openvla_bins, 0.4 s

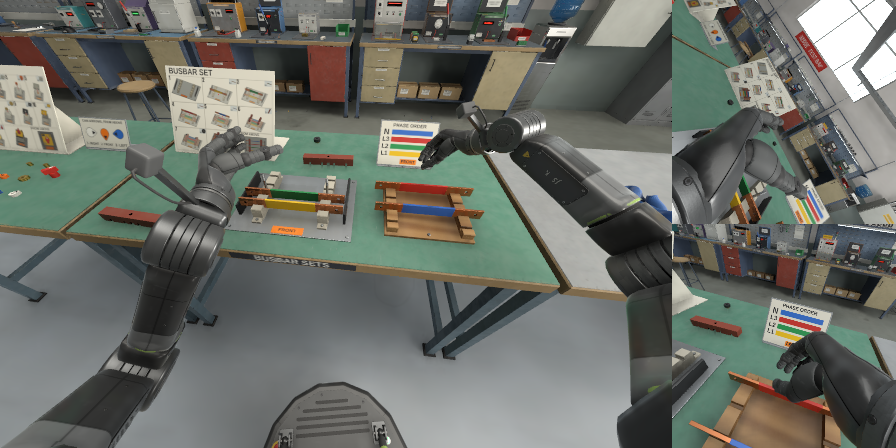R 251 -177 634, -49 47 73, 12 -80 59, 16, tips 15 32 125, 21 62 126, 4 63 126, -13 63 122, -28 65 109. L -149 -151 410, 62 -63 47, 78 42 -46, 96, tips 15 12 123, 21 -106 124, 4 -106 125, -13 -107 122, -28 -104 102. Base. Camera 480, 0 -68 -74

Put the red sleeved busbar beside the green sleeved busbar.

147 149 155 128 129 129 42 128 128 128 128 128 128 128 128 128 128 128 128 128 128 128 128 128 128 128 128 128 255 128 128 128 128 128 128 128 128 128 128 128 128 128 128 128 128 128 128
